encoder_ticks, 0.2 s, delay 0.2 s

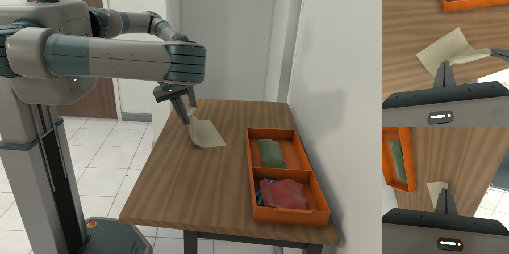R joints 88 0 -105 120 59 -83 33, 452 125 129, 35 13 -93, -94 1 -35, 2. L joints 68 77 -84 136 -110 62 56, 453 317 128, 25 -26 -93, -10 -96 25, 2. Torso joints 773. Base. Camera 615 -899 625, -12 88 -45, 99 14 -1
3048,2052,857,3410,2719,1105,2427,2,2822,2929,1088,3591,799,2752,2690,2,773,0,0,2048

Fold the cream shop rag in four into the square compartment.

3043,2052,856,3414,2721,1105,2430,0,2822,2930,1084,3593,804,2755,2690,0,773,0,0,2048
